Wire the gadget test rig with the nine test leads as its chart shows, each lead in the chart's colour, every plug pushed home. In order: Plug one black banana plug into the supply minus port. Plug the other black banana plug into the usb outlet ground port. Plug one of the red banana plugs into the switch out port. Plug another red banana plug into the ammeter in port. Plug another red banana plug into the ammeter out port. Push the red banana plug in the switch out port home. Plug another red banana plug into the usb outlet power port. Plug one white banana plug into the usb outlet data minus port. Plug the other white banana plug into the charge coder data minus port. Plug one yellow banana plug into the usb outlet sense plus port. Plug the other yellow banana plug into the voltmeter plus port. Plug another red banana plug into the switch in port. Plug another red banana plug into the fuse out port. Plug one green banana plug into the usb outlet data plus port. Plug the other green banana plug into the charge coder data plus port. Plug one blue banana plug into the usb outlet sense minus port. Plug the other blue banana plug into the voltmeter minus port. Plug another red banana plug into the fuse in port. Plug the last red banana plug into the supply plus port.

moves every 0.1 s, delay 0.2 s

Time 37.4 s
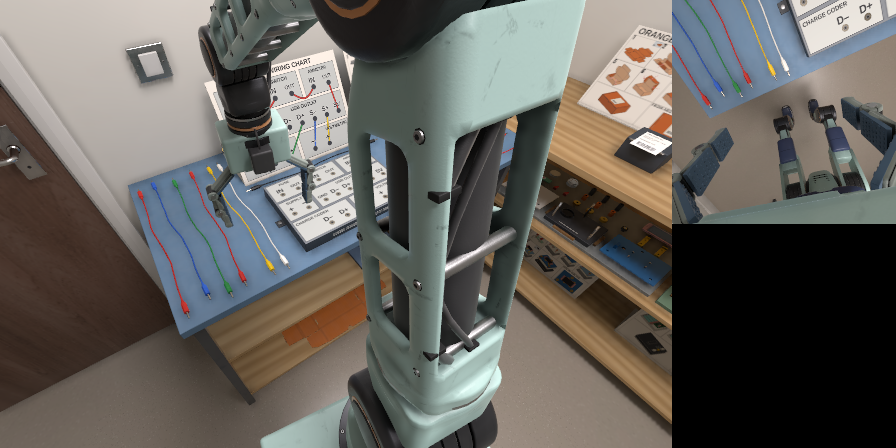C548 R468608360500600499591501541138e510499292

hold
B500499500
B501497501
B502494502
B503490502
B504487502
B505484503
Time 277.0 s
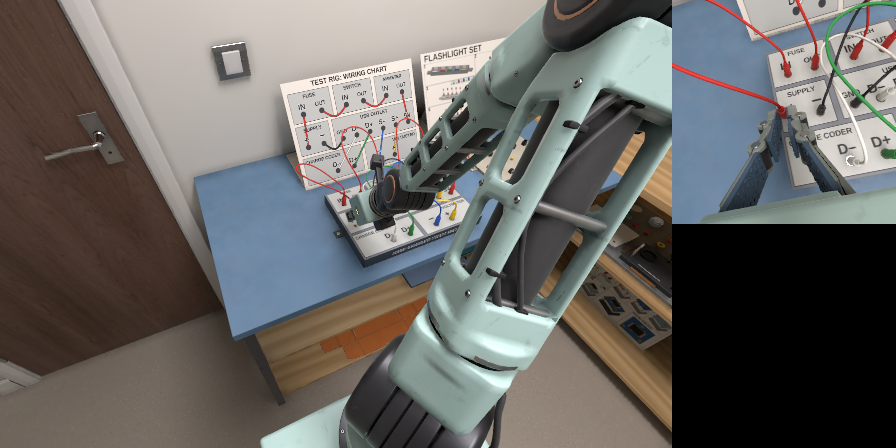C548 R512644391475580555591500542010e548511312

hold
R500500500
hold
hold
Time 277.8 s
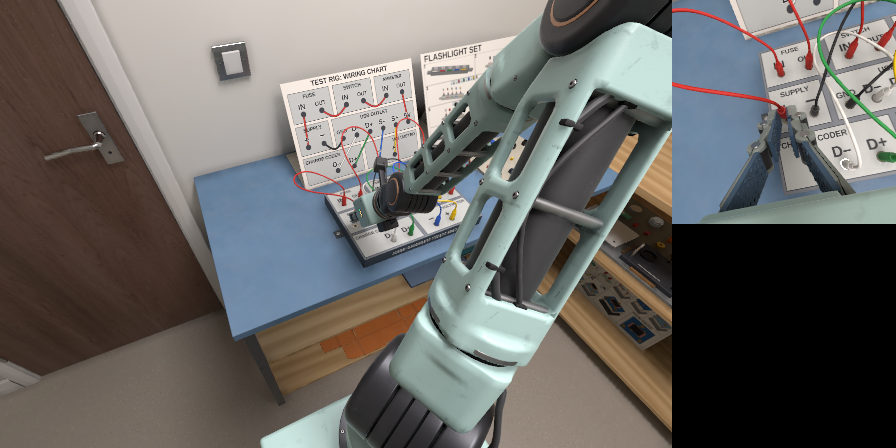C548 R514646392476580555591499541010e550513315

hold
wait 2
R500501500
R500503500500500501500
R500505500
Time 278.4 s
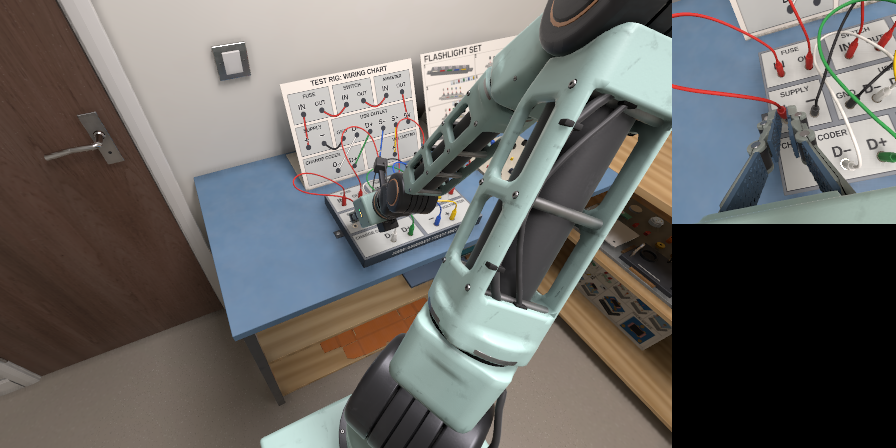C548 R514646392476579556591499541010e550513315

R501506500
R500508500
R500509500
R501510499
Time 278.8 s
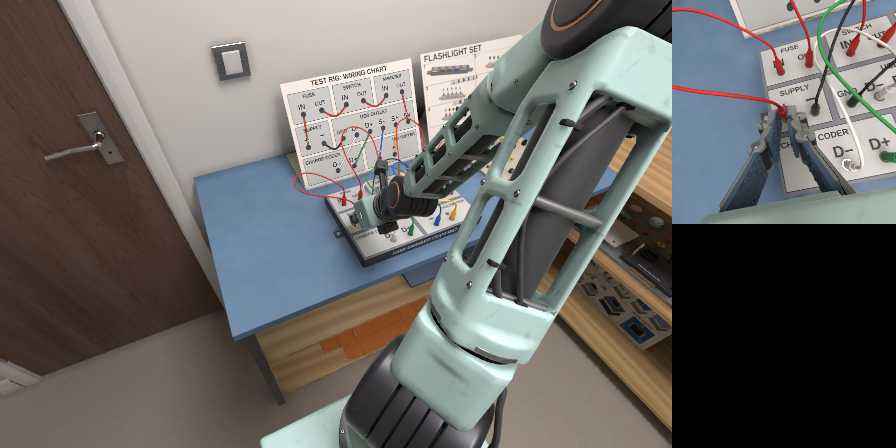C548 R514648392475579556591500541010e551514317

R500512499499500499500
R500513499498500499500
R501511499497500499500
R501511499
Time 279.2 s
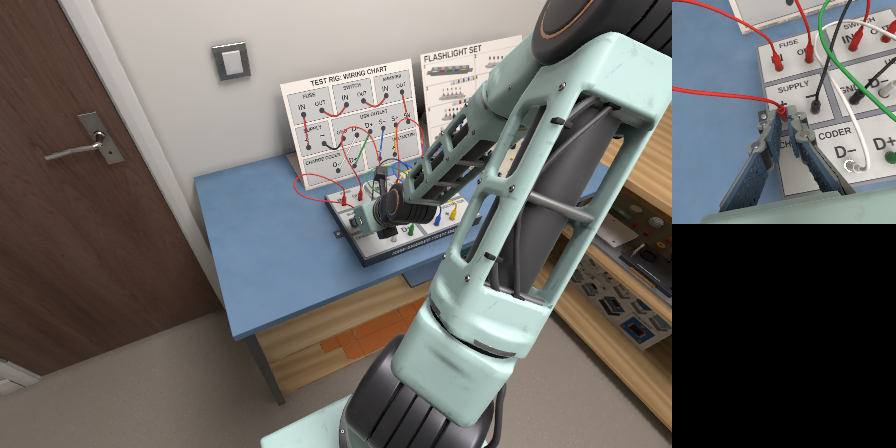C548 R514651392475579556591499542011e552517321

hold
hold
hold
R500504499
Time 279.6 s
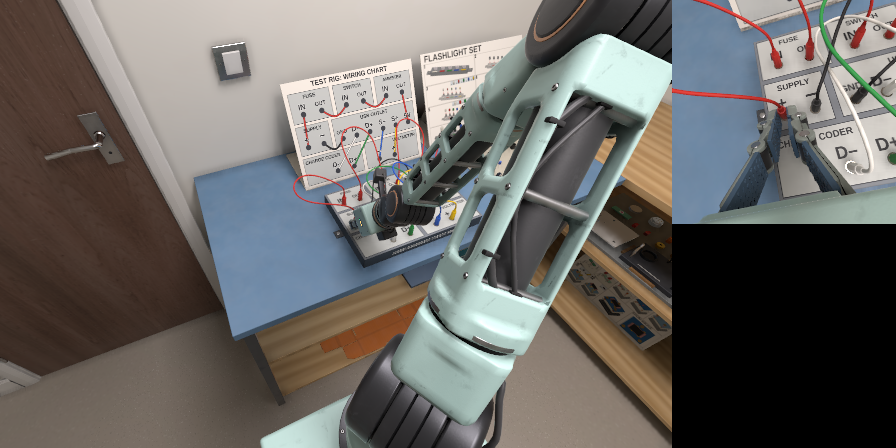C548 R514653393475579556591499542010e552518322

R500501499
R500500499
R500499499499500500510
hold
hold
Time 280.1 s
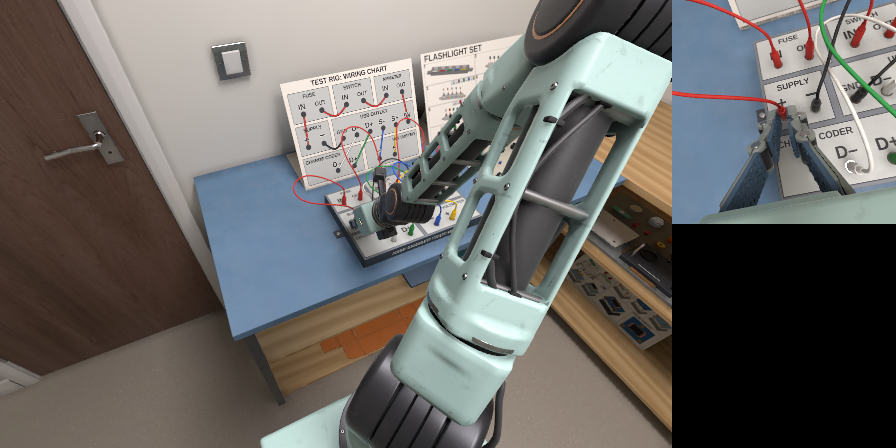C548 R514653392475580555591499542010e551517321

hold
R501499500
R502496497
R502490494
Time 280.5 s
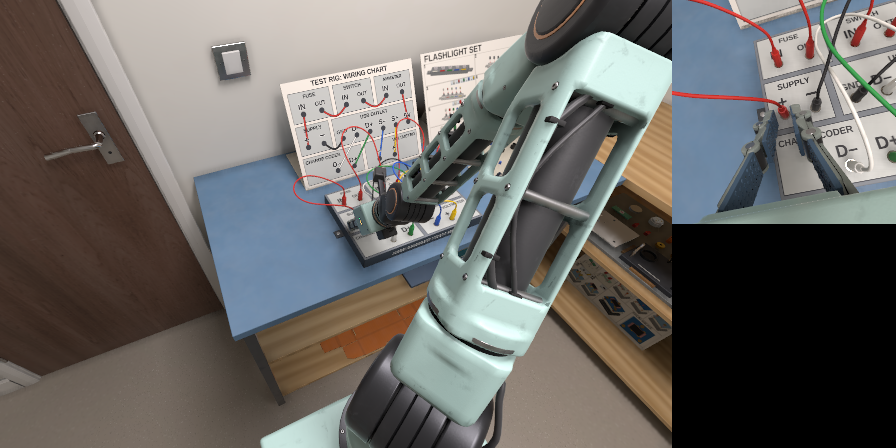C548 R514652392475580554591500542021e551517321

R504479491
R505470488
R506466487
R505466488
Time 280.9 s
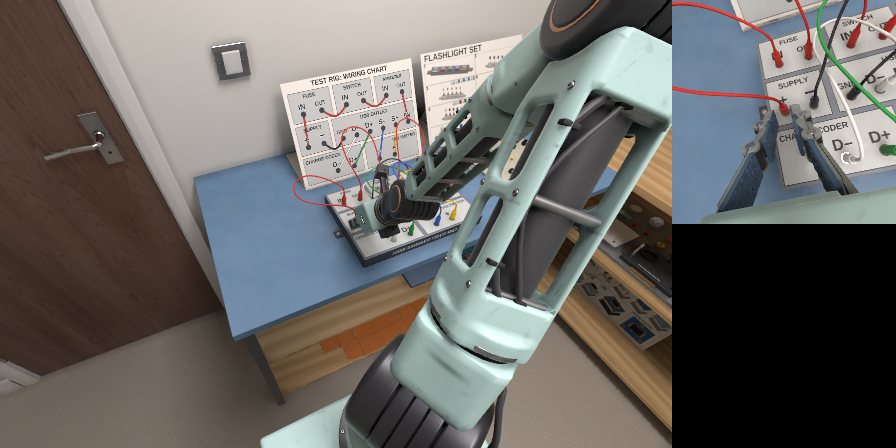C548 R515647390475580555591500542021e551513314

R504467490499500500540
R504466492499500500540
R504465494500500500540
R505464496501500501540
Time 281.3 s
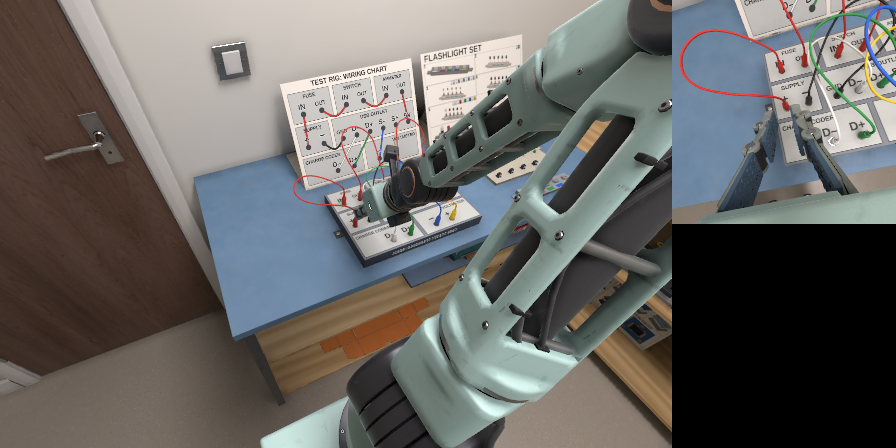C548 R517632384476581554591499541022e552505296

R509464495500500501540
R519463494500500501540
R533468492501500501540e535518457
R547480489501500501540e541525458
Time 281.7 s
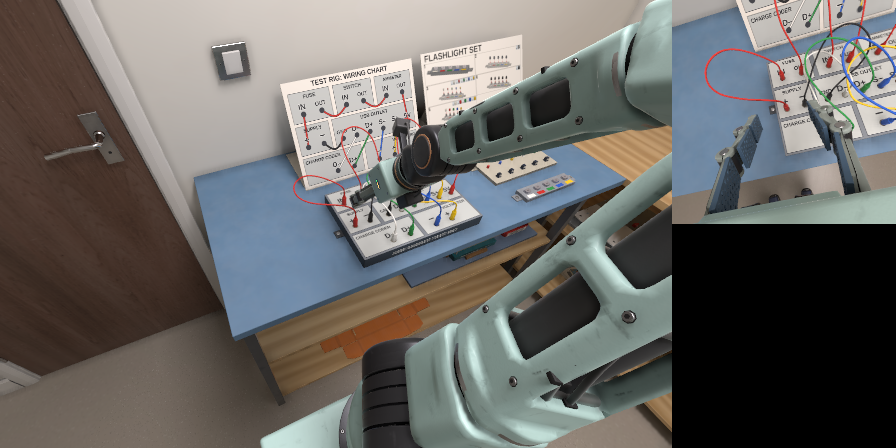C548 R520616381476581554591499541073e556504278

R555494487501500501537e539529463
R558504486e535530468
R553513488e529528477
R542521490e522523486
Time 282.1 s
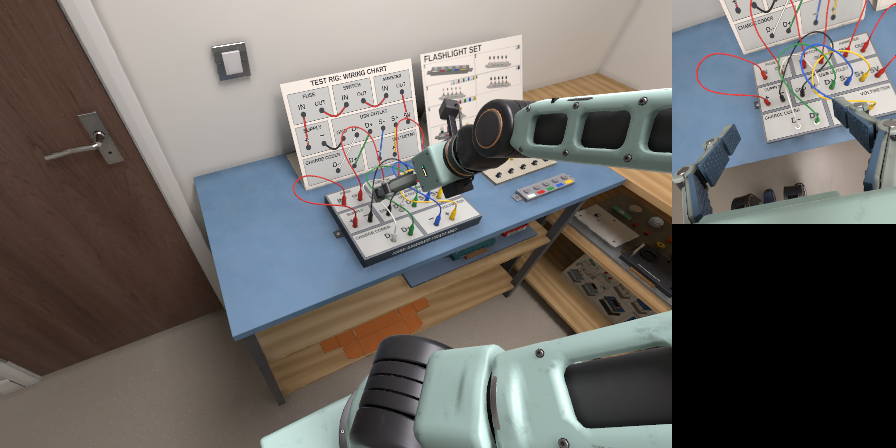C548 R539607376476580555591499541129e571514260

R528521493e514515493
R516517496500501500500e507507499
R507512499e503502502
Re500499502
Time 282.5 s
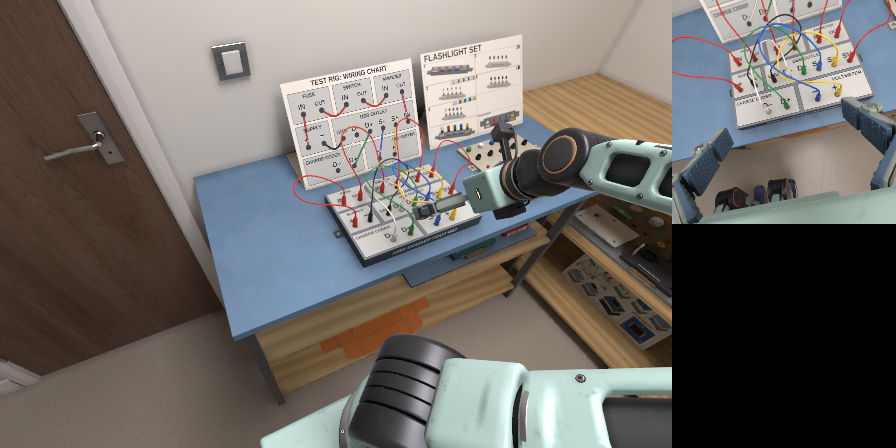C548 R557615372475580555591500541138e582524252

hold
hold
hold
hold
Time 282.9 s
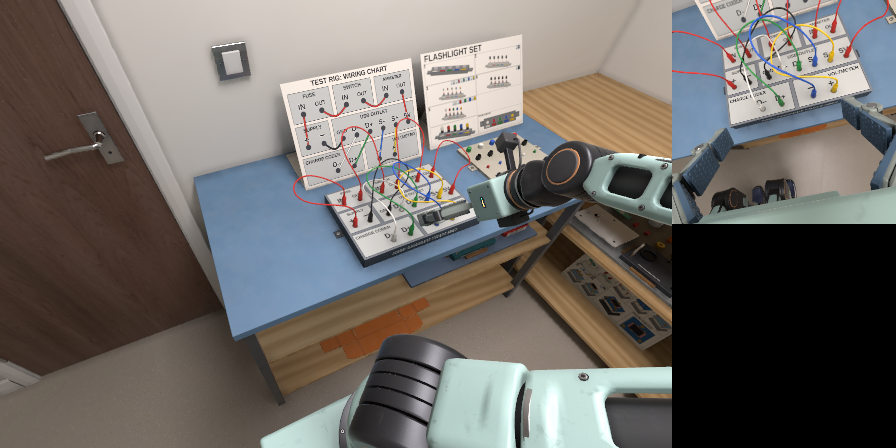C548 R559618372475580555591500540138e583525253

hold
hold
hold
hold
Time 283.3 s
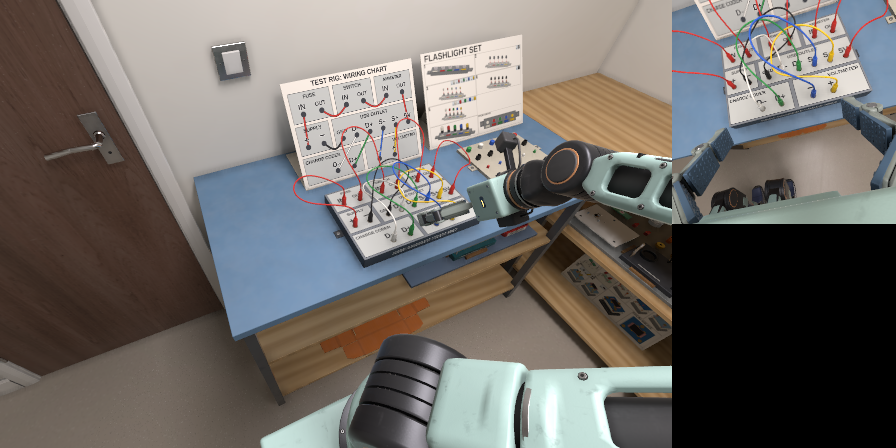C548 R559618372476580555591500540138e583525253

hold
hold
hold
hold
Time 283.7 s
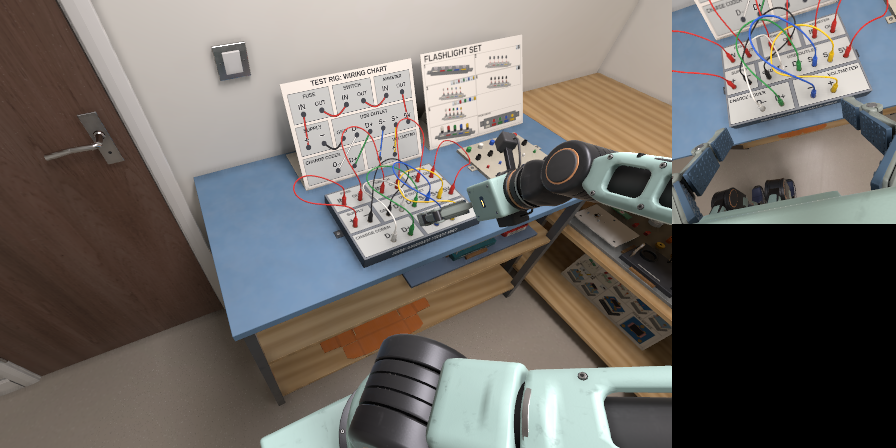C548 R559618372476580555591500540138e583525253

done
